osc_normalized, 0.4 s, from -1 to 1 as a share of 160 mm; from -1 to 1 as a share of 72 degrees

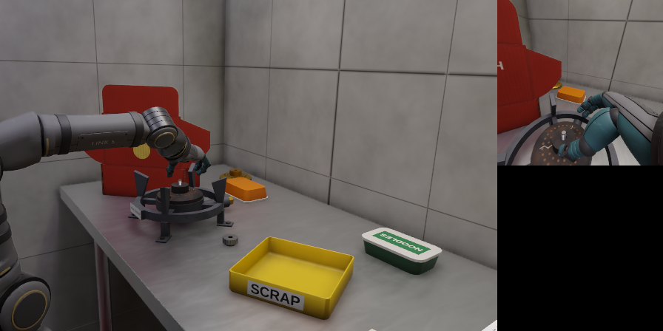R 452 -113 135, 40 51 -76, 82 -57 5, 59, tips 12 3 104, 18 75 106, 3 75 105. Base. Camera -363 -610 386, 90 37 -24, 38 -92 3

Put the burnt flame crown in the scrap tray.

[0.000, 0.010, -0.005, 0.000, 0.000, 0.000, -0.48, 0.000, 0.000, 0.000, 0.000, 0.000, 0.000, 0.000, 0.000, 0.000, 0.000, 0.000, 0.000]
